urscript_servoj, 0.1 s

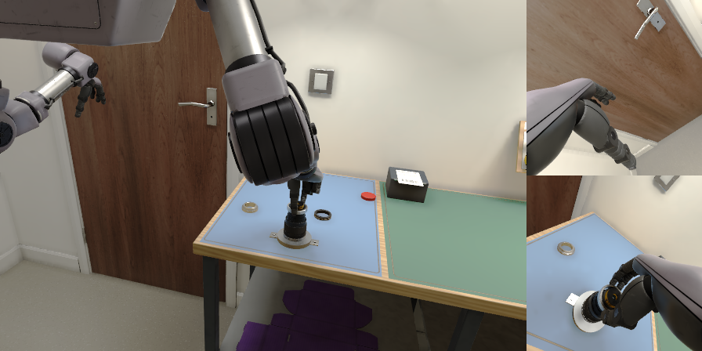R joints -45 27 120 3 -37 26, 251 -369 106, 1 0 -100, 100 -4 1, 47, tips 14 16 124, 23 77 125, 5 78 125, -12 43 56, -28 40 51. L joints -13 8 128 -11 -68 2, 419 353 252, 17 30 -94, -98 -2 -18, 96, tips 15 12 123, 26 -105 124, 5 -106 125, -16 -106 122, -40 -102 103. Torso joints 699. Base. Camera -575 -470 544, 89 21 -40, 25 -97 5
servoj([-0.7864, 0.4732, 2.0903, 0.0561, -0.6487, 0.4583]) # right
rq_move(131) # right
set_thumb([0.014, 0.016, 0.124]) # right
set_index([0.023, 0.077, 0.125]) # right
set_middle([0.005, 0.078, 0.125]) # right
set_ring([-0.012, 0.043, 0.056]) # right
set_little([-0.028, 0.040, 0.051]) # right
servoj([-0.2278, 0.1403, 2.2258, -0.1983, -1.1857, 0.0292]) # left
rq_move(0) # left
set_thumb([0.015, 0.012, 0.123]) # left
set_index([0.026, -0.105, 0.124]) # left
set_middle([0.005, -0.106, 0.125]) # left
set_ring([-0.016, -0.106, 0.122]) # left
set_little([-0.040, -0.102, 0.103]) # left
set_torso([0.699])
set_base([0.000, 0.000, 0.0000])

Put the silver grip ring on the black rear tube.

servoj([-0.7611, 0.3932, 2.0657, -0.0568, -0.6863, 0.5688]) # right
rq_move(171) # right
set_thumb([0.015, 0.026, 0.123]) # right
set_index([0.023, 0.072, 0.125]) # right
set_middle([0.005, 0.072, 0.124]) # right
